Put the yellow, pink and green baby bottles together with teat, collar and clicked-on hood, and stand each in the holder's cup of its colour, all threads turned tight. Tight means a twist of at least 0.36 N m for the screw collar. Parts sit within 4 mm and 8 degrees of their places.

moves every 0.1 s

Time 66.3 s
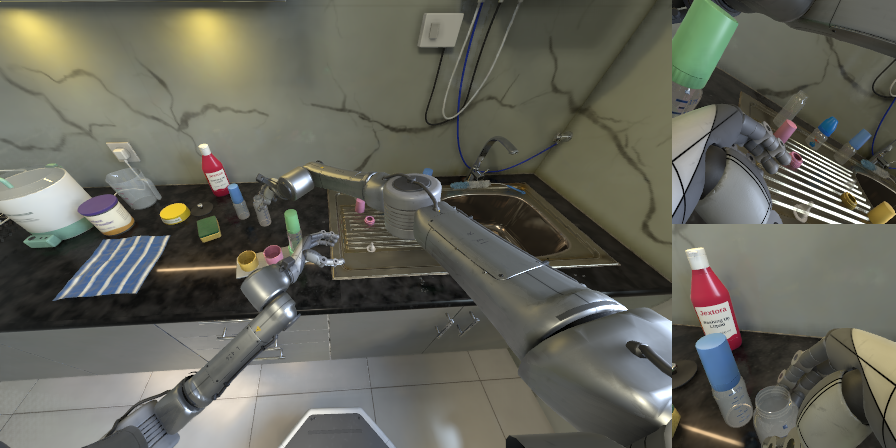C545 R432624408436577495492500600034t515526634i526576635m507576635r489544563e535565335 L498625357593530522523500403067t512491634i525408636m507408635r488407632e408640254

R528483483500502499500t500513497i499493499m500494498
R541484478500504499500t500512498i500494499m500495499r500501498
R549487476500506498500t500512498e549466507
R553490475499508497500t500515496i499493498m500494498r500502499e552478502
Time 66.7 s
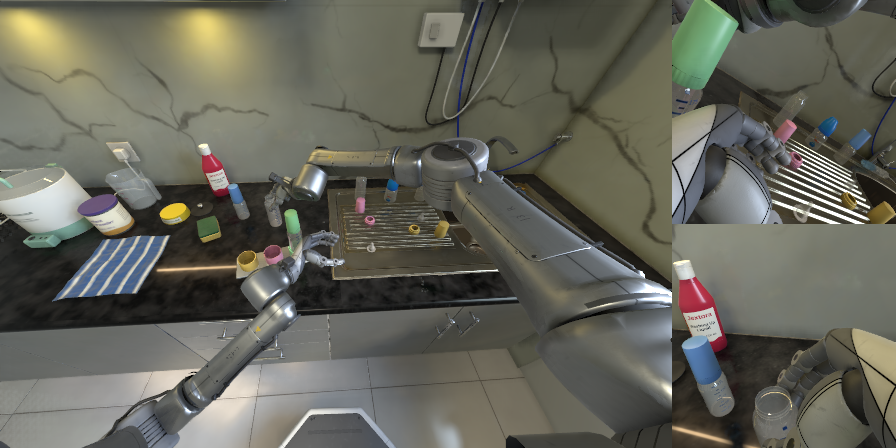C545 R447618401437577499497499600036t514524634i526577635m507576635r489545561e553551339 L498625357593530522523500403067t512491634i525408636m507408635r488407632e408640254

R554493477499508497500t500516496e550485499 Le498499504
R554494478499508497500t500518496i499491498m499491497
R554497479499508497500t501520495i499489498m499490497
R553495480499508497500t501523494i499487498m499489497
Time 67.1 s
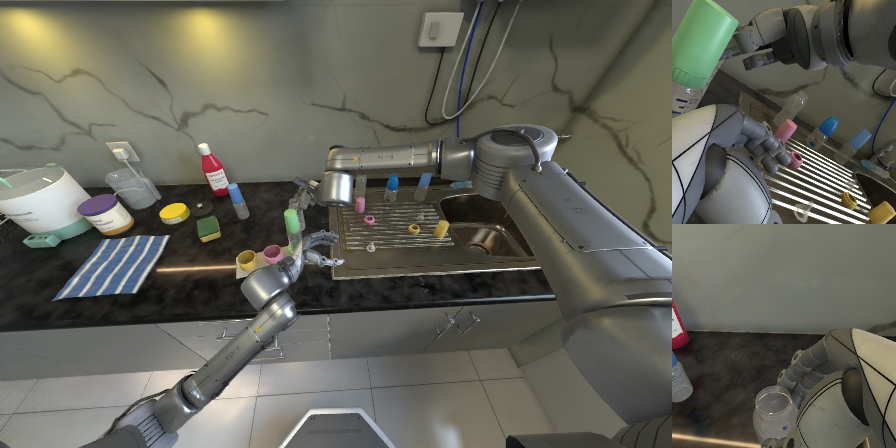C545 R466616393439579505508500600035t514525634i526577635m507576635r489547560e574545338 L498625357593530522523500403067t512491634i525408636m507408635r488407632e407640255

R553497478499508497500t501523494
R553496477499509497500t501522495i498489498m500490497
R552497476499509497500t501520495m500491497
R550498473499508497500t500518496i499491498m500492498e538492484
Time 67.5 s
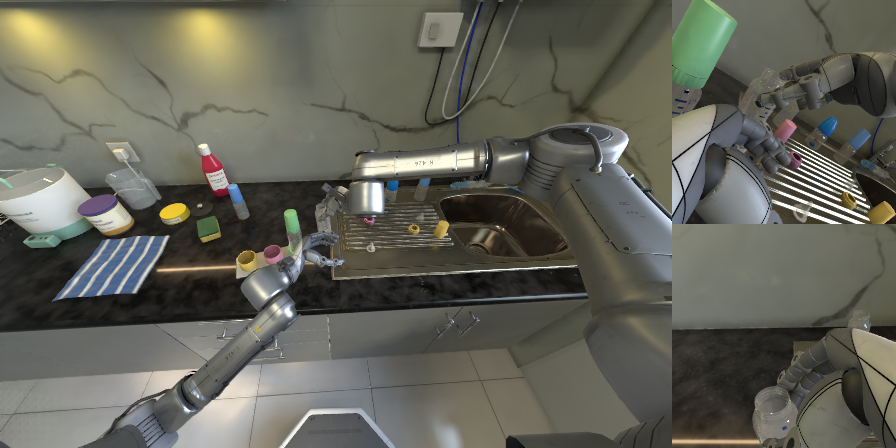C545 R491615384443581513523500597035t514525634i526576636m507575635r489547560e592543332 L498625357593530522523500403067t512491634i525408636m507408635r488407632e407640255

R548499469499508497500t500516496i499492498m500493498e535490483
R544499464499508497500t500515497m500494498
R535501460499507498500t500514497i499493498
R525501460499505498500t500513497
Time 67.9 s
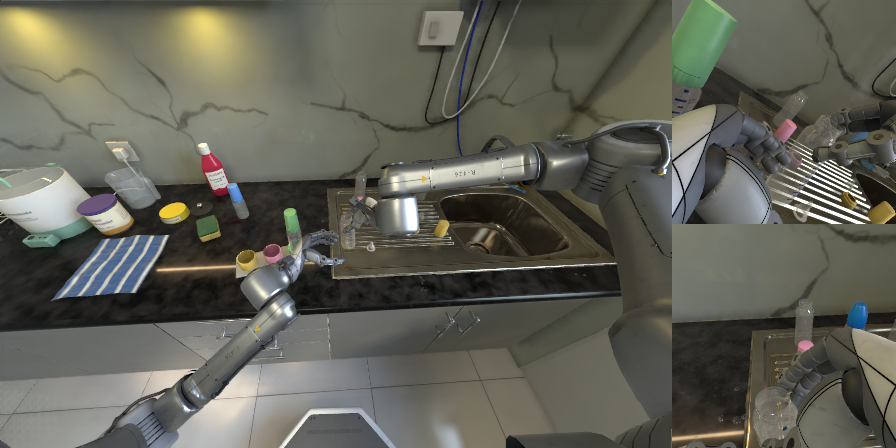C545 R509614370447583519533500594035t514524634i526576635m507576635r489547560e606540325 L498624357593530522523500403067t512491634i525408636m507408635r488407632e407640255

R512504466499503498500t500513498i499493499
R501505476t500515497
R497504487t500517496i499492498m500493498
Rt500516496i499492498
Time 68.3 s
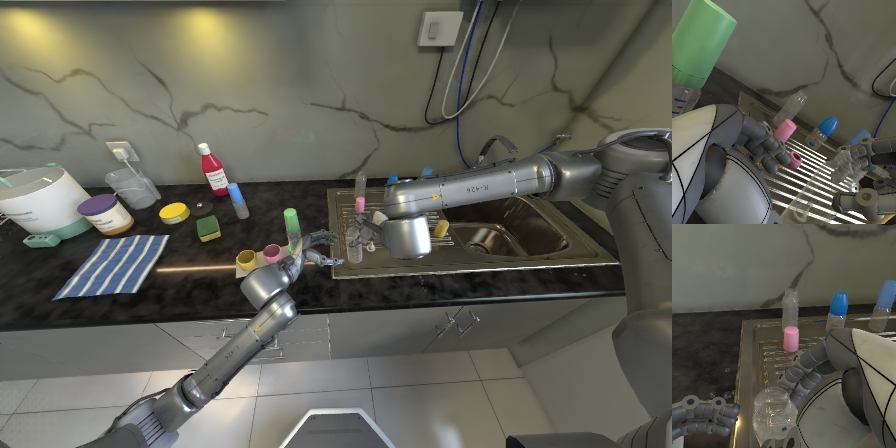C545 R512616360449584520536500593036t514524634i526576636m507576635r489547560e608542324 L498625357593530522523500403067t512491634i525408636m507408635r488407632e407640255

Rt500515497i499493499m500494499
Rt500514497i499493499
Rt500515497m500494498
Rt500514497
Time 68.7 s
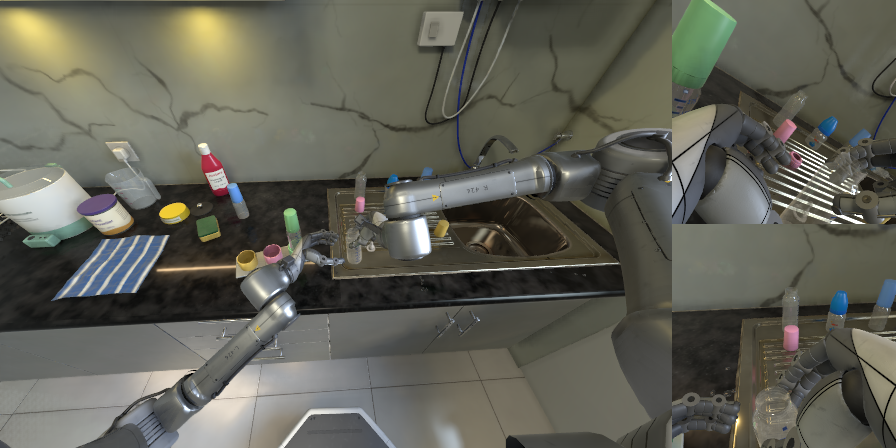C545 R512616360449584519536500593036t514524634i526576636m507576636r489547560e607542324 L498624357593530522523500403067t512491634i525408636m507408635r488407632e407640255

R499499499t499513497
R498500500t499512497i499493498
Rt499512498m500495499
R499499499t499514498
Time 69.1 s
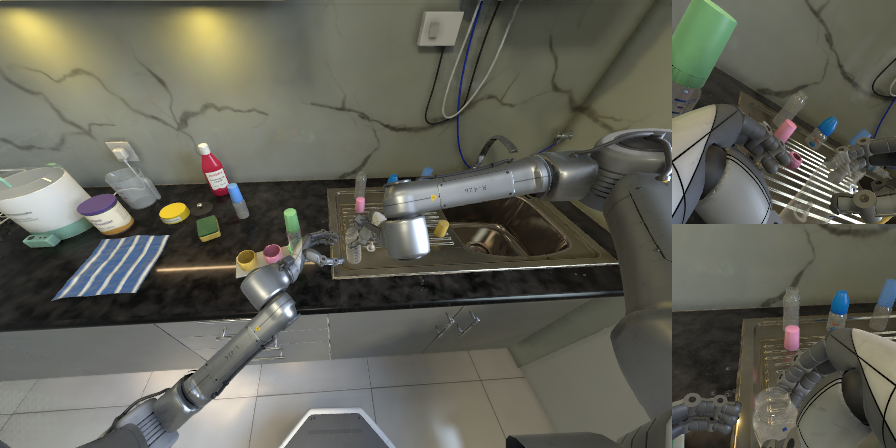C545 R511617360449584519536500593036t514524634i526576635m507576635r489547560e607542325 L498625357593530522523500403067t512491634i525408636m507408635r488407632e407640255

Rt500517496m500493498
Rt500518496i499492499
R494500497501500502500t500515497i499493499 Lt501496500i500503500m500503500r500503500
R484501494502500504500t499514497m499493498 L499499498500500501500t501494500i500505500m500505500r500505500
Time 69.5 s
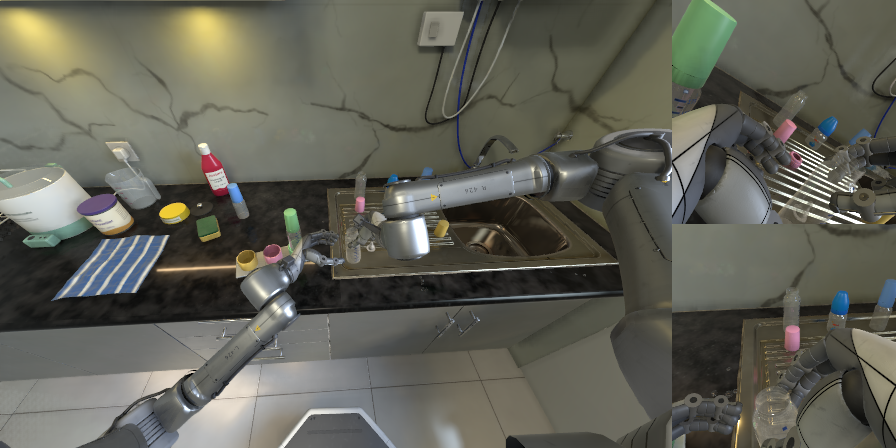C545 R510617360449583520536500593035t514525634i526576636m507576635r489547560e607542325 L498624357593530522523500403066t512490634i525408636m507408635r488407632e407640255

R478502493502500506500t499513497m499494498
R478502493502500506500t499512497 L499499499t501495500i500505500m500505500r500505500
R483501494502500505500t499511498i500494499m500495499 Lt501496500i500505500m500505500r500505500
R489501495t499511498 Li500505500m500505500r500505500
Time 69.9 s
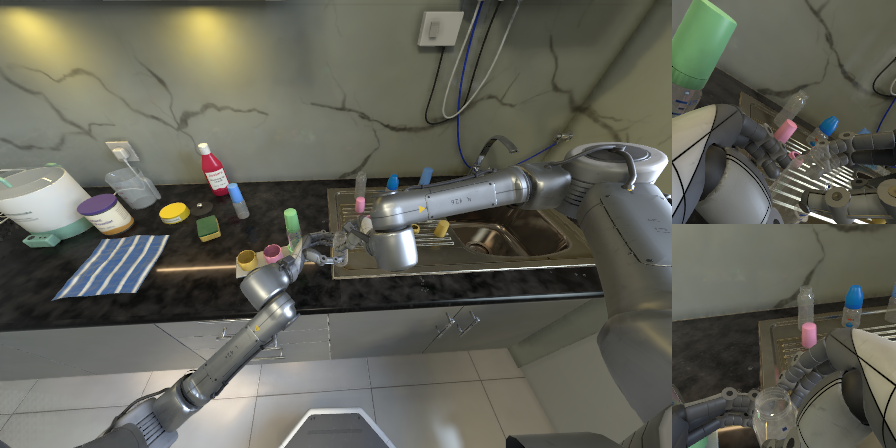C545 R502617358442579522536500593036t514524634i526576636m506576635r489547560e602549328 L498625357592531522523500403053t513484634i525415636m507415635r488414632e407640255

R494500497501500502500t499513497m500495498 Lt501496500i500505500m500505500r500505500
R497499498t499513497 Li500505500m500505500r500505500
Rt499513497 Lt501496500i500505500m500505500r500506500
Rt499513497 Lt501496500i500505500m500499500r500506500
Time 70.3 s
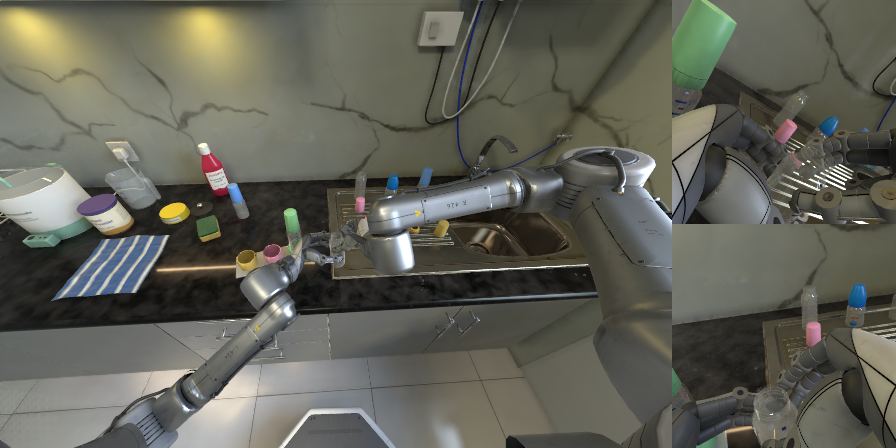C545 R500618357441577522536500593036t514524634i526576636m507576635r489547560e601550328 L498624357592531522523500403044t514480634i525421636m507420635r488420632e407640255

Rt500515497i499493499m500494499 Li500506500r500506500
Rt500517496i499492498m500493498 Lt501497500i500501500r500506500
Rt500517496 Lt500501500i500502499m499500500r500501499
Rt500509499i499496499m500497499 Lt501484497i499511498m500506499r500504499
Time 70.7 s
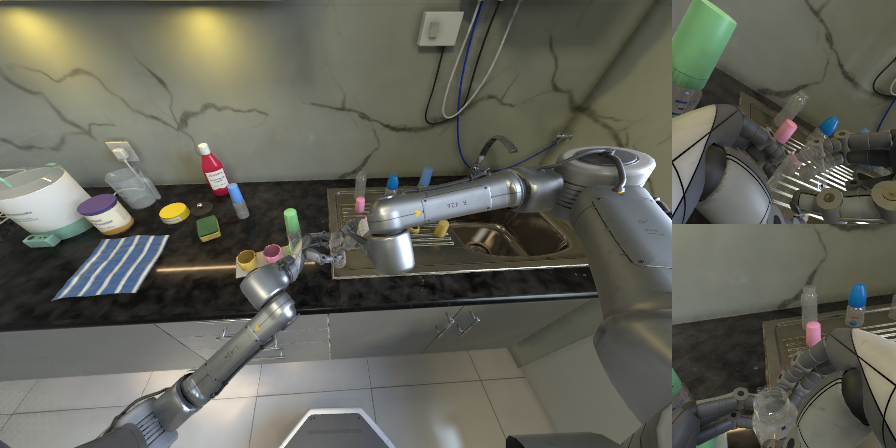C545 R500618357441578522536500593035t514524634i526576636m507575635r489547560e601550328 L498625357592531522523500403042t514478634i525422636m507418635r488424632e407640255

R499499499t500499500i500501500m500501500 Lt503468490i498520494m500511497r500506498
R499498499 Lt505458484i498525492m500513496
Rt500499500i500501500m500501500 Lt504460484r500507498
R500498499i500502500m500501500 Lt504460484i498526491m499511497
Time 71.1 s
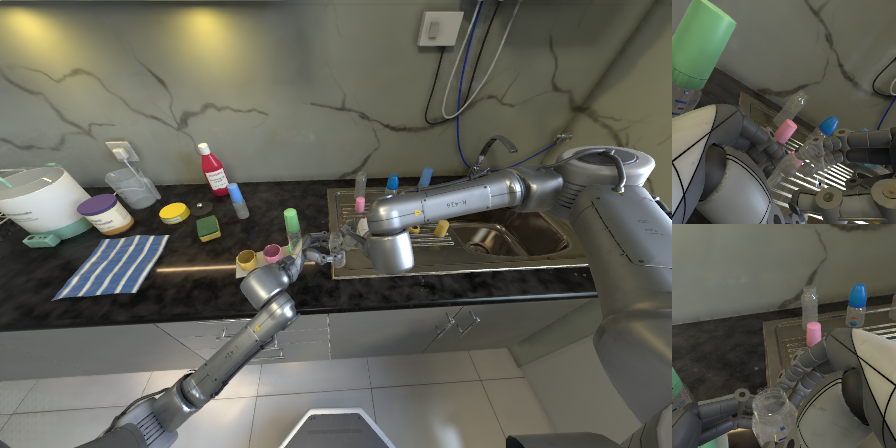C545 R500617357441578522536500593039t514522634i526577636m507577635r489547560e601550328 L498624357592531522523500403034t515474633i525425635m507422634r488425631e407640255

R500498499t500499500m500502500 Lt504461484
R504493500t499496500i500506500m500505500e503490499 Lt504461484
R510486503501498500500t499494500i500507500m500507500r500498505e511482495 Lt504461484
R520482511502493498500t499495500e523475486 Lt504461484
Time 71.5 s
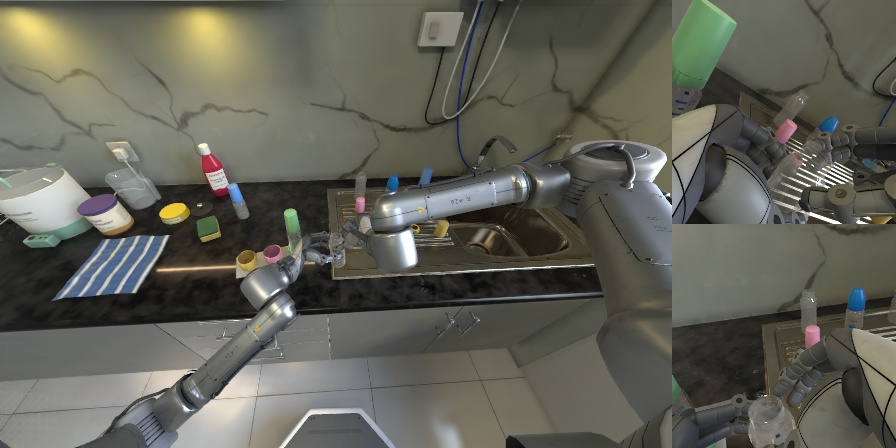C545 R502615358441577522535500594047t513518634i526582636m507581635r489546561e603546327 L498625357592531522523500403033t515473633i526425635m506423634r488425631e407640255

R530484522503487496500t500498500i500502500r500499506 Lt504461484
R536491532504483495500r500499506 Lt504461484
R539502538505481495500t500501500r500499505 Lt504461484
R538515536506480495500r500499504 Lt504461484
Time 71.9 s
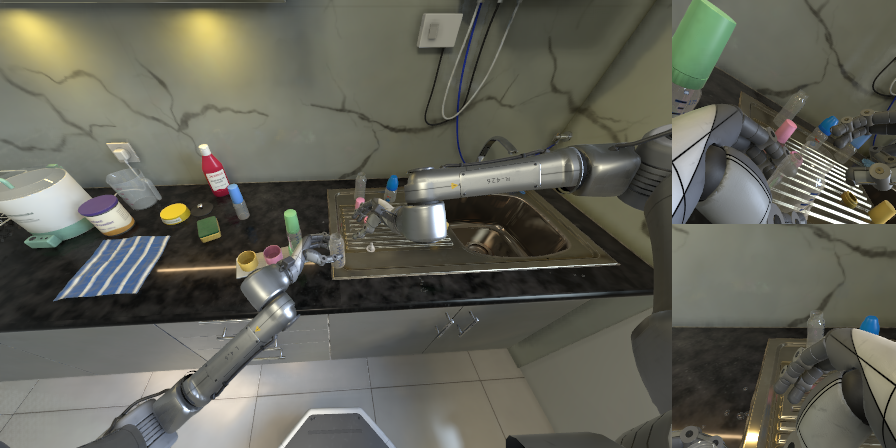C544 R515612370442580513513493599052t513516634i526584636m507584635r489544569e616536318 L498625357592531522523500403033t515474633i526425635m506423634r488425631e406640255

R537526530507480495500r500499502 Lt504461484
R533535520507481496500e512516491 Lt504461484m500510497
R528540507506484497500e513530491 Lt504461484
R521538498505489498500e512536492 Lt504461484
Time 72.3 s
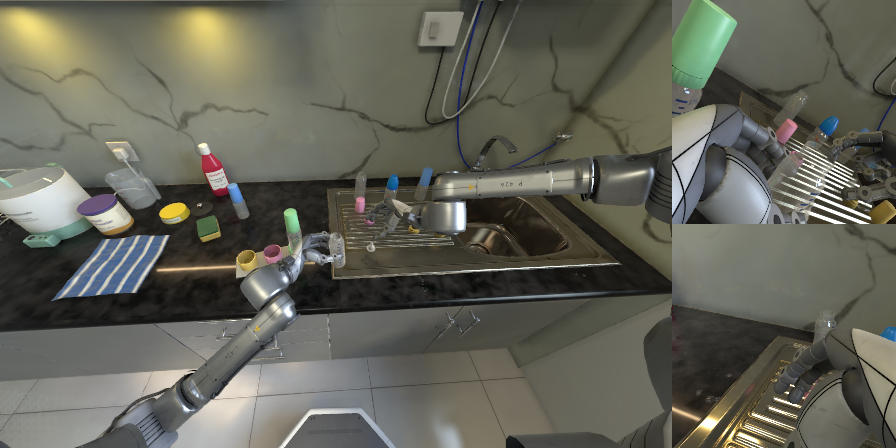C545 R529625378444583505485484598051t513517634i526584636m507584635r489543571e622540313 L498625357592531522523500403033t515474633i526425635m507423634r488425631e407640255

R511531495503494499500e509533493 Lt503461484
R504521494e504525496 Lt503461484
Re500513499 Lt503461484
R499501499 Lt503461484
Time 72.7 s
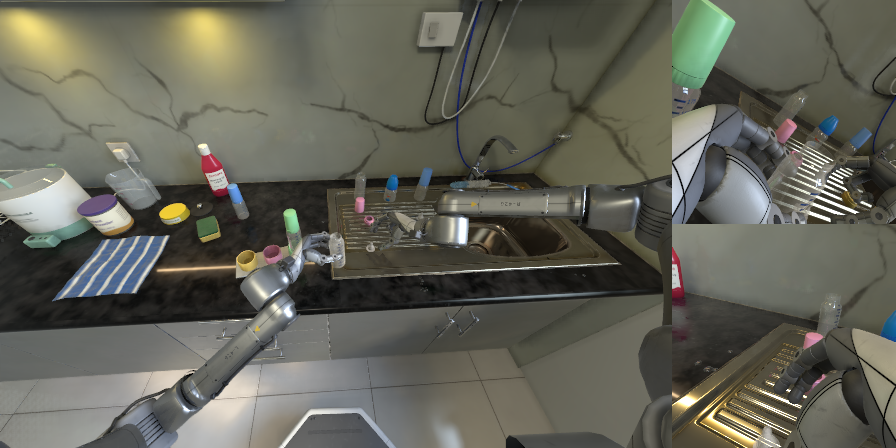C545 R532635377445583504480482596051t513517634i526584636m507584635r489543571e625550310 L498625357592531522523500403033t515474633i526425635m507423634r488425631e406640255

Lt503461484
Lt503461484
R498503499t501504500i499496500m500497500 Lt503461484r501507498
R495511499t501507500i499492500m500493500e497515502 Lt503461484
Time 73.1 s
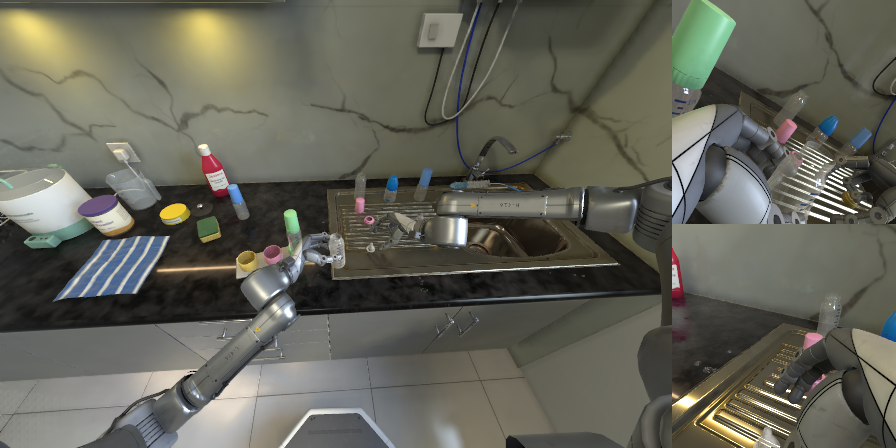C545 R532636377445583504480482596050t513518634i526584636m507584635r489543571e625552310 L498626357592531522523500403033t515474633i526425635m507423634r489425631e407640255

R494517499t502510500i500490500m500490500e497523501 Lt503461484
R493518499t502511500i500489500m500489500e497525500 Lt503461484
R494516499t502511500i500489500m500489500e496524500 Lt503461484
R495513499t502510500i500489500m500489500 Lt503461484
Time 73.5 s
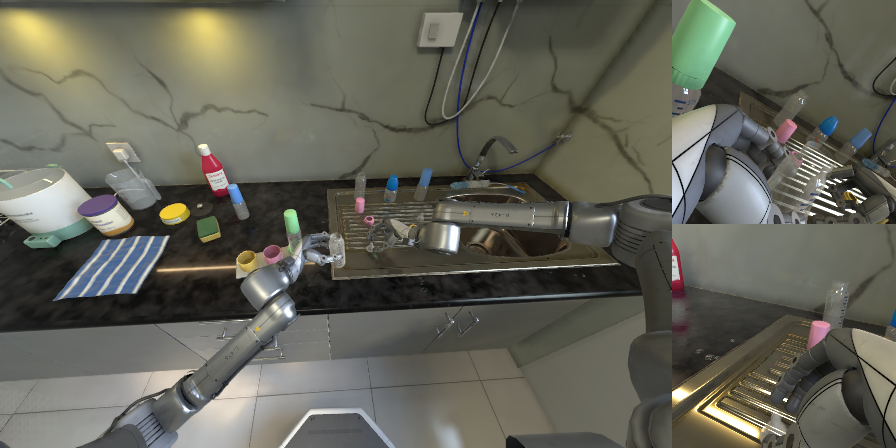C545 R530643377445583504480482596025t515530634i526571636m507571635r489543571e624561310 L498625357592531522523500403033t515474633i526425635m507423634r489425631e406640255

R496509499t502510500i500494500m500489500 Lt503461484
R498505499t501503500i500494500m500495500 Lt503460484
R498504499t500500499i500498499m500499499e498508500 Lt503460484
Rt500504498i499497499m500498498r500500498e498508500 Lt503460484i496526491
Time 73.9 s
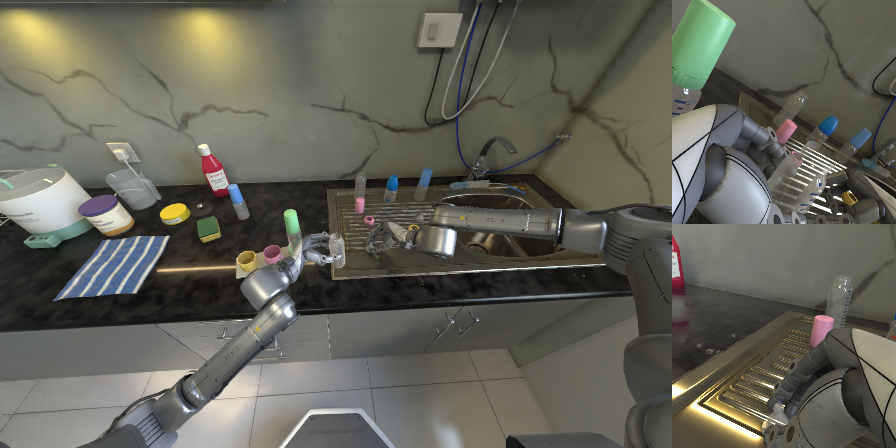C544 R529646377445583505480481596012t516535635i526563636m507565636r489543571e623565310 L498625357592531522523500403033t515474633i526425635m507423634r489425631e407640255

Rt500505498r500500497 Lt503460484
Rt500505499r500500497 Lt503460484
Rt500504499i500498499r500500497 Lt503460484
Rt500504499r500500497 Lt503460484r500506499
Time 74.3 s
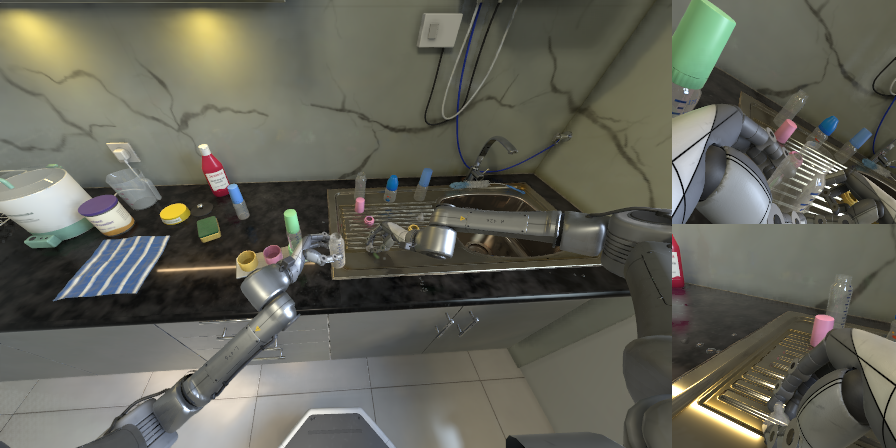C544 R529646377445583505480481596012t516536634i525563635m507565635r489543567e623566310 L498625357592531522523500403034t515474633i525425635m507423634r489425631e407640255

Lt503460484
R498497497t500504499r500501497 Lt503460484
R495487496499502499500 Lt503460484r500507498
R489473493499505498500t500503499 Lt503460484
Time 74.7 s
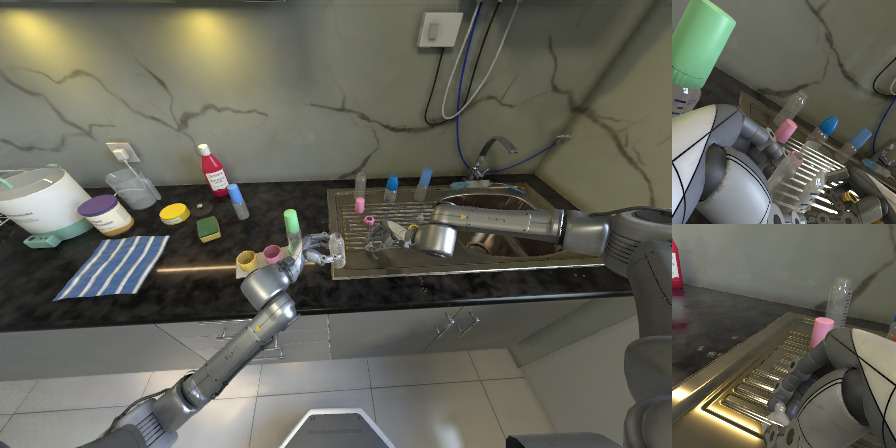C545 R527643376446584505482482597011t516536634i526563635m507565635r489544564e624565309 L498625357592531522523500403034t515474633i525425635m507423634r489425631e406640255

R484461488499509497500t500502500i500499500r500501500 Lt503460484
R480455485499513496500t500503500 Lt503460484
R477451484499516496500t500504499 Lt503460484
R475451484499517496500t500506498i499497499m500497499r500500499 Lt503460484
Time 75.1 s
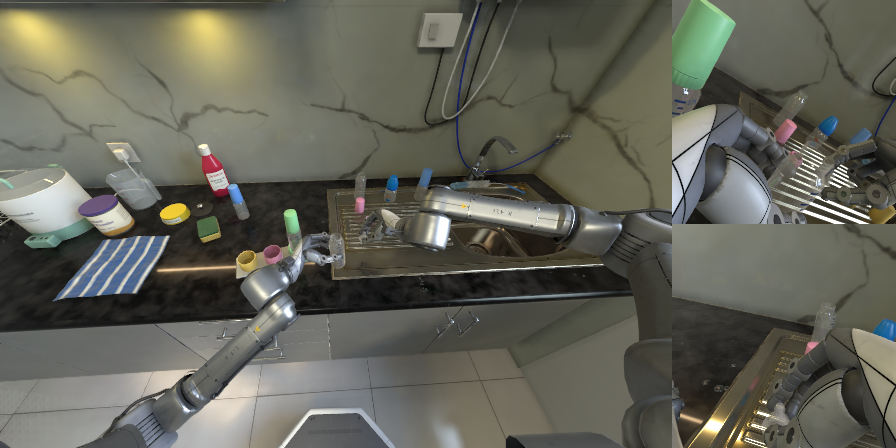C544 R521627372451586512497484599012t516536634i526563635m507565635r489545564e624566309 L498625357592531522523500403034t515474633i525425635m507423634r489425631e406640255

R474451484499517495500t500506498 Lt503460484
R472453483498516495500t500505499 Lt503460484
R469455480497516495500t500505499 Lt503460484
R466464478497515496500t500505499 Lt503460484
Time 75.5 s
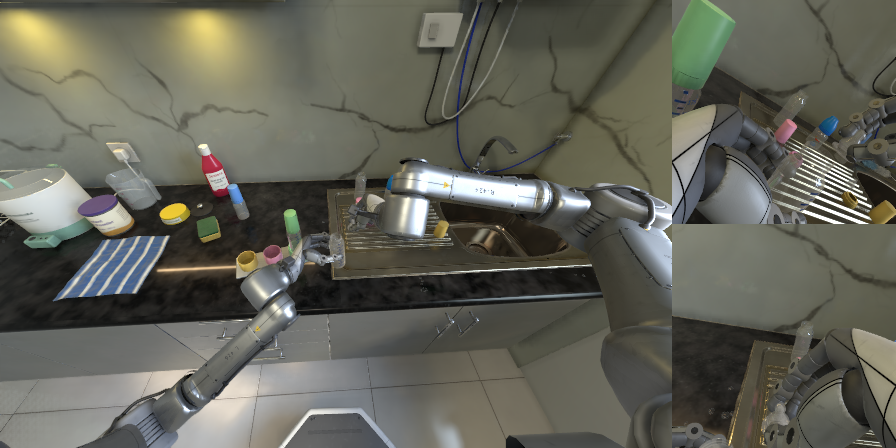C545 R510608365460589521520487597011t516536634i525562635m507565635r489545563e612562320 L498625357592531522523500403034t515474633i525425635m507423634r489425631e407640255

R464475477498513496500 Lt503460484
R468488480498510497500 Lt503460484
R477500485499505498500 Lt503460484
R487506491500502499500 Lt503460484
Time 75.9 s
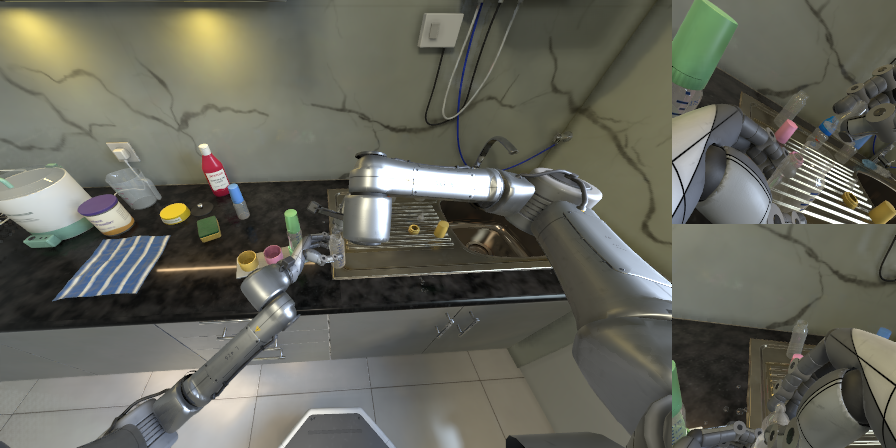C545 R498603357467591524534488593011t516536634i525562635m507565635r489545563e593562331 L498625357592531522523500403034t515474633i525425635m507423634r489425631e407640255

Rt500504499i500498500 Lt503460484
Rt500503499 Lt502460484
Rt500503499r500500501 Lt502460484
Rt500504499 Lt502460484
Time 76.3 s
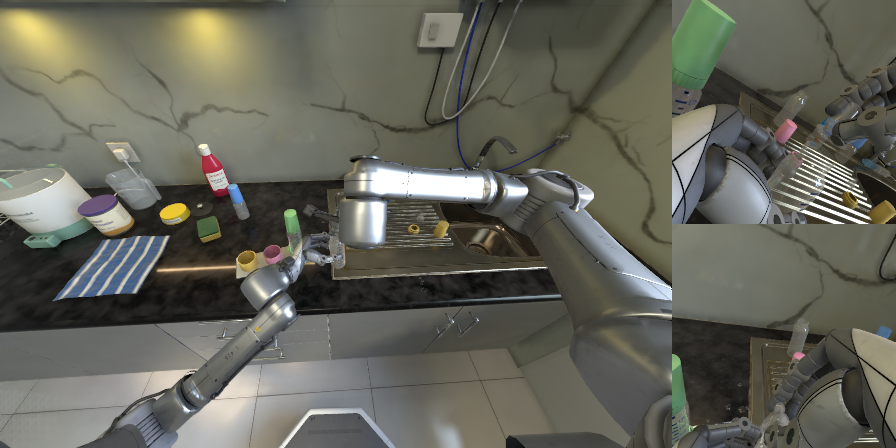C545 R497603357467591524534487593011t516536634i526562635m507564635r489545563e591562332 L498625357592531522523500403034t515474633i525425635m507423634r489425631e407640255

R500503498501500501500t500504499m499498500r500500502 Lt502460484
R502508497502500503500 Lt502460484
R504510496502500503500 Lt502460484
R503509497 Lt502460484
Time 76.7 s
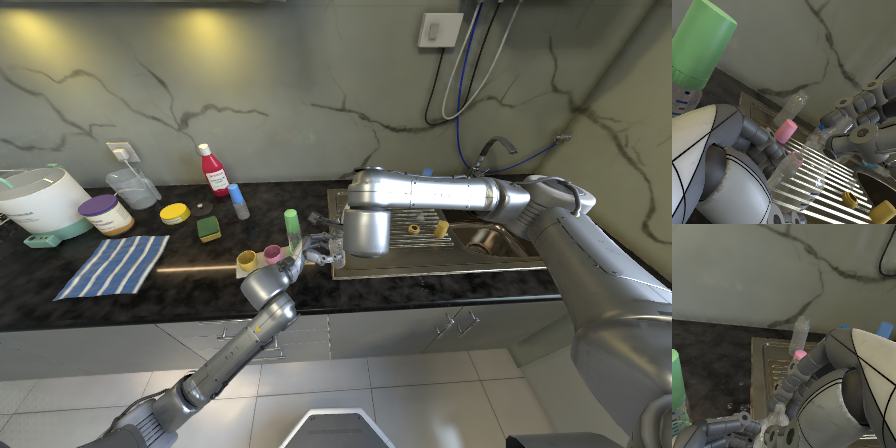C545 R498606356465590526535487593011t516536634i526562635m506564635r489545565e593565330 L498625357592531522523500403034t515474633i525425635m507423634r489425631e407640255

R501506498 Lt502460484
R500505499 Lt502460484
R500504499 Lt502460484
Rt500505499 Lt502460484
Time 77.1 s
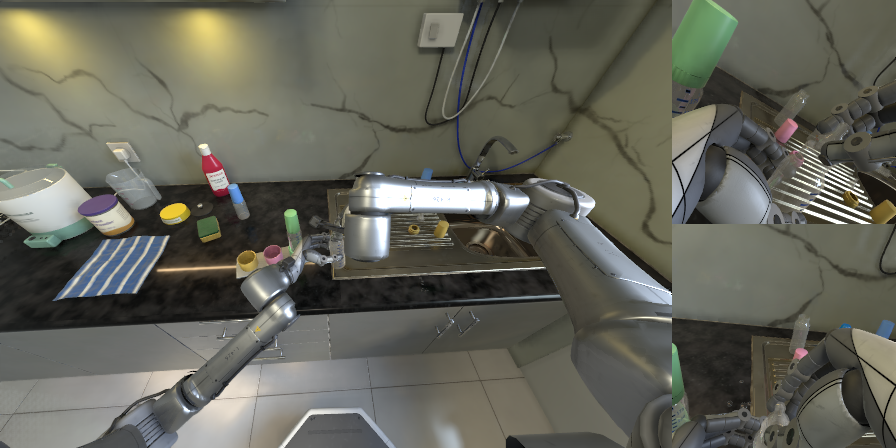C545 R498608356464590527535486593011t516536634i526562635m506564635r489545565e593566330 L498626357592531522523500403034t515474633i525425635m506423634r489425631e407640255

Rt500505499m500497499r500500499 Lt502460484
Rt500506499i499498499 Lt502460484
Rt500506499r500500498 Lt502460484
R500499499500500500500t500506498 Lt502460484i498525492
Rt500505498i500497499 Lt502460484
Rt500505498 Lt502460484
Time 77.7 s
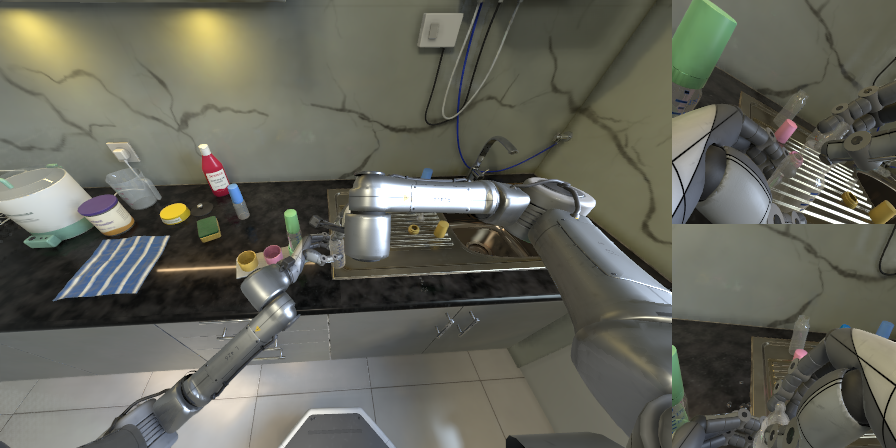C545 R498607357464590527535486593011t516536634i526562635m506565635r489545563e593566330 L498625357592531522523500403034t515474633i525425635m506423634r489425631e407640255

Rt500505499 Lt502460484
R500499499t500505499 Lt502460484
Rt500506499 Lt501460484
Rt500506499 Lt501460484
Rt500506499 Lt501460484
Rt499506498 Lt501460484m500510498
R500499499t499505498 Lt501460484
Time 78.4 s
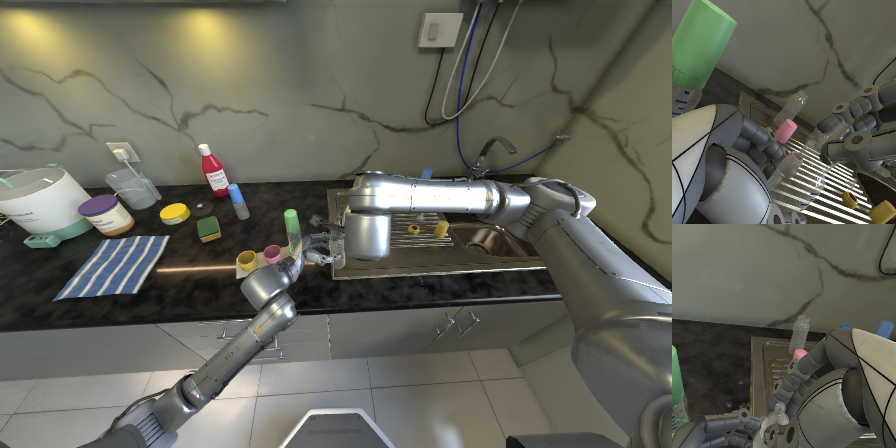C545 R498607357464590527535486593011t516536634i526562635m506565635r489545563e593566330 L498625357592531522523500403034t515474633i525425635m507423635r489425631e407640255

Rt499505498 Lt501460484
Rt499505498 Lt501460484
Rt499506499 Lt501460484m500510497
R500500499t500503499i499499499m500498499 Lt501460484
R500502498t500501500i500499500m500499500 Lt501460484
R499503498t500499500i500501500m500501500 Lt501460484
Lt501460484
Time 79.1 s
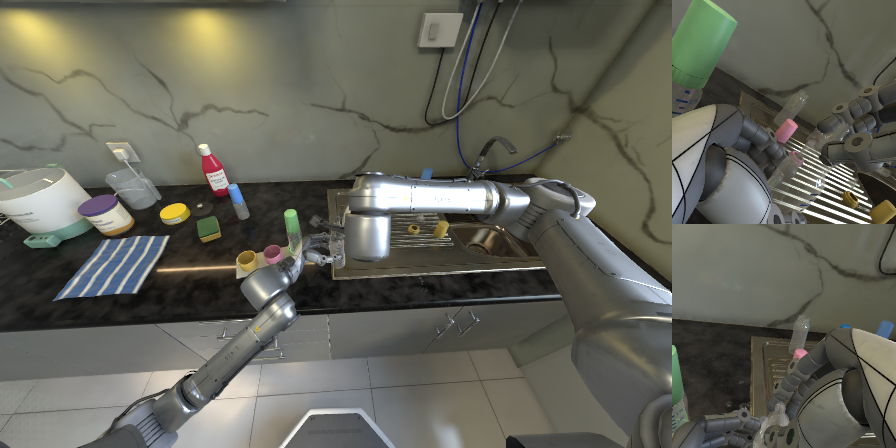C545 R498608356464590527535486593012t516535634i526562635m506564635r489545563e593566330 L498626357592531522523500403033t515474633i525425635m507423635r489425631e407640255

Rt500499500i500501500m500502500 Lt501460484
Rt500499500i500502500 Lt501460484
Rt499496500i500505500m500505500 Lt501460484
Rt499492500i500512500m500509500r500499503 Lt501460484
Rt498489500i500513500m500513500r500499506 Lt501460484
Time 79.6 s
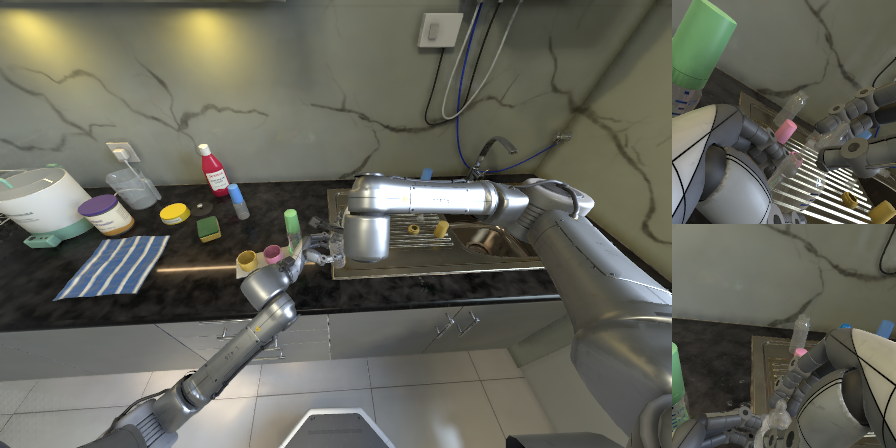C545 R498608356464590527535486593022t515531634i526568635m506570635r489545563e593566330 L498625357592531522523500403033t515474633i525425635m507423635r489425631e407640255

Rt498488500i500513500m500512500r500499506 Lt501460484r500506499
Rt498488500i500511500m500510500r500500505 Lt501460484
Rt498489500i500511500m500509500r500500503 Lt501460484
Rt499493500 Lt501460484r500507498
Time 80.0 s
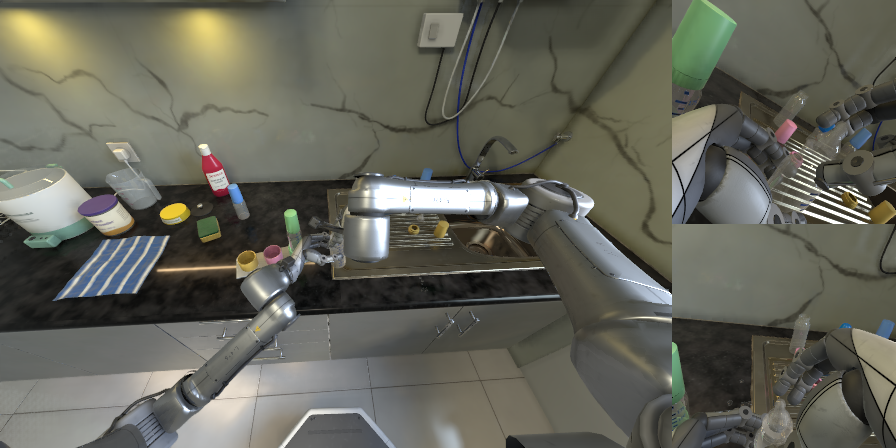C545 R498608356464590527535486593051t513517634i526584635m507584635r489544570e593566330 L498625357592531522523500403033t515474633i525425635m507423635r489425632e407640255

Rt500497500 Lt501460484
Lt501460484
Lt501460484
Lt501460484
Lt501460484
R501498499 Lt501460484
Lt501460484
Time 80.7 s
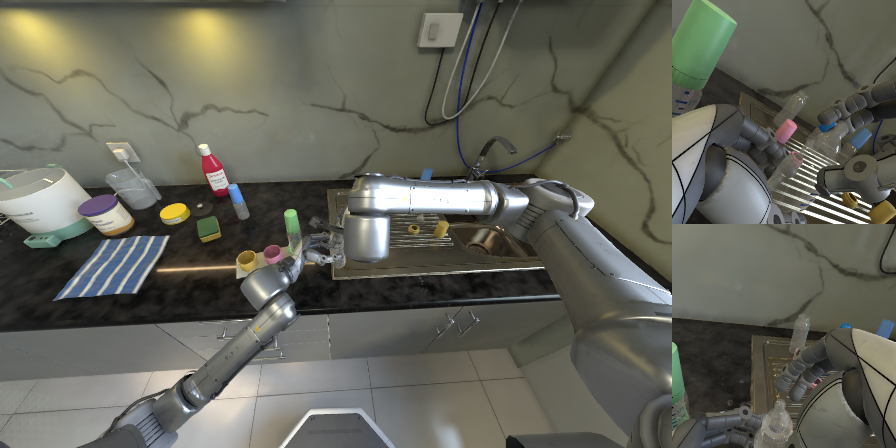C545 R498608356464590527535486593058t513514634i526588635m507588635r489544571e593566330 L498625357592531522523500403033t515474633i525425635m507423635r489425631e407640255

R502496500 Lt501460484
R508493502 Lt501460484
R516493507499500499500 Lt501460484
R525499517497501496500 Lt501460484
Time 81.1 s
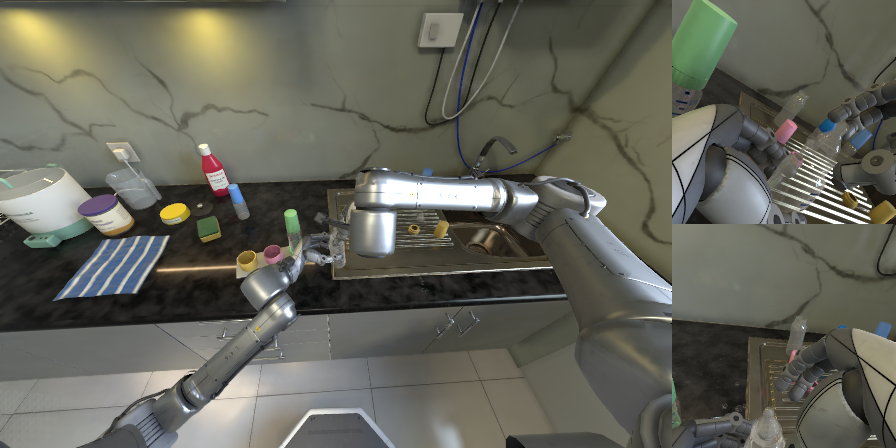C545 R502606358465590526535486593058t513514634i526588635m507588635r489544571e597564329 L498625357592531522523500403033t515474633i525425635m507423635r489425631e407640255

R530508526495501494500 Lt501460484
R528517533494501493500 Lt501460484
R523523538494502492500 Lt501460484
R517526541494502491500 Lt501460484
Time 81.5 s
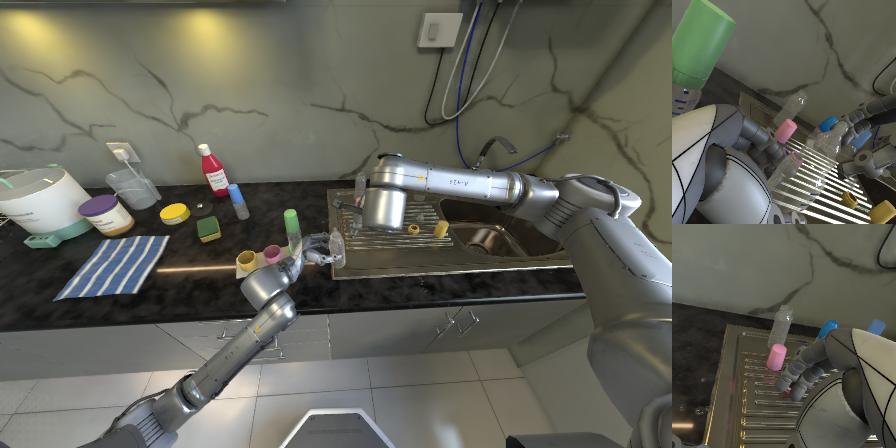C545 R513613371475595519535491593058t513514634i526588635m507588635r489544571e603561326 L498625357592531522523500403033t515474633i525425635m507423635r489425631e406640255

R513527543493502491500 Lt501460484
R511526545493502491500 Lt501460484
R511524545494502491500 Lt501460484
R514521545494502491500e478507509 Lt501460484
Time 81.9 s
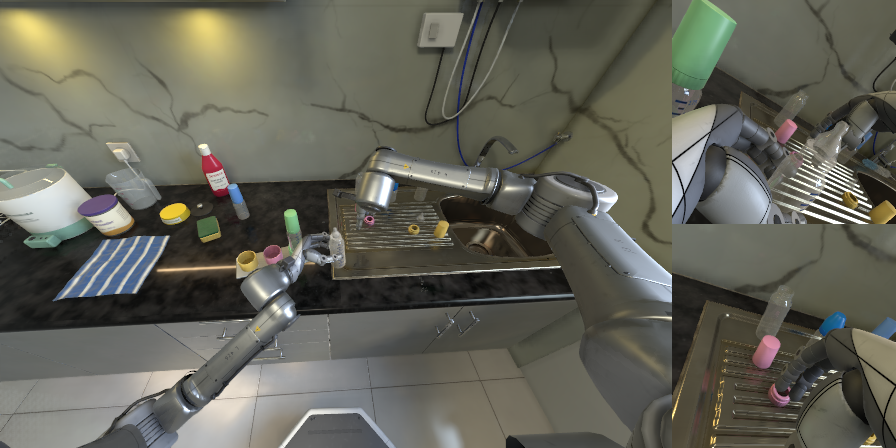C545 R519625390488599509537496593058t513514634i526588635m507588635r489544571e597562329 L498625357592531522523500403033t515474633i525425635m507423635r489425631e407640255

R517520544494502491500 Lt501460484
R520518541495502492500 Lt501460484
R519515534496501494500 Lt501460484
R515513523 Lt501460484
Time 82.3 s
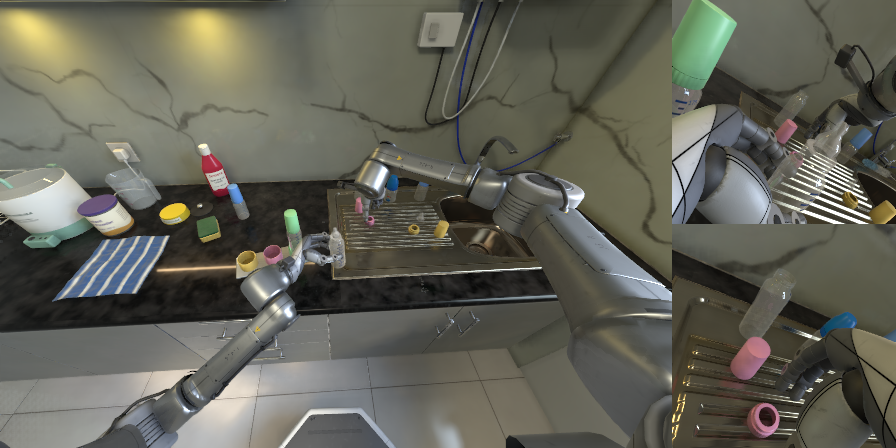C545 R527632405498600500539501592058t513514634i526588635m507588635r489544571e588564332 L498625357592531522523500403033t515474633i525425635m507423635r489425631e407640255

R510511512 Lt501460484
R505506504501500499500 Lt501460484
Lt501460484
Lt501460484
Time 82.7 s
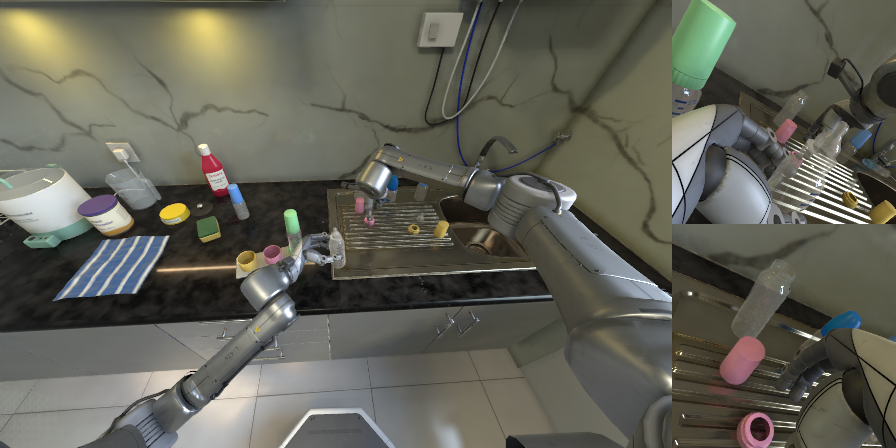C545 R531636410500600499539501592058t513514634i526588635m507588635r489544571e587566332 L498625357592531522523500403033t515474633i525425635m507423635r489425631e407640255

Lt501460484
R499503499t501504500i500497500m500497500 Lt501460484
R499513499t501506500i500495500m500495500 Lt501460484
R499520499 Lt501460484
